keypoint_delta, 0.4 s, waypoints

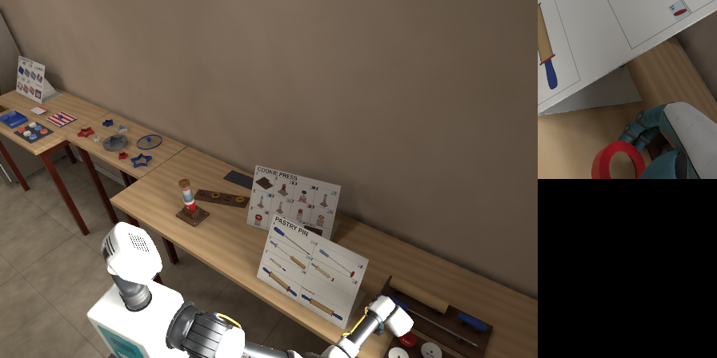R 312 1323 728, 1 100 0, -10 0 100, 51, tips 15 12 125, 24 78 125, 6 78 125, -10 40 61, -21 40 55. Base. Camera 1380, -4 64 77, 100 6 0

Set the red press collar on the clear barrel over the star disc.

R492403505498501517499500488t504543487i498478494m499477493r500501497l500501498 B500500500
